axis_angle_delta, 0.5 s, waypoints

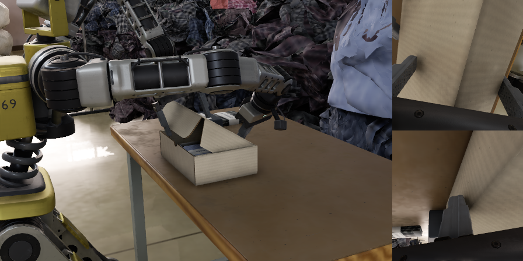R 524 -17 69, -24 52 -82, -90 -44 -2, 0. L 379 7 126, 28 -17 -95, -96 -3 -27, 110. Base. Camera -71 -1190 483, 35 89 -29, 93 -38 -4

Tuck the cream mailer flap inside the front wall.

right position: -0.4 0.2 -0.1; rotation: 0.08 0.74 0.67 1.3
left position: -0.3 0.2 -1.5; rotation: 0.10 -0.96 0.25 1.6; gripper: 10.2
base: 0.0 0.0 0.0
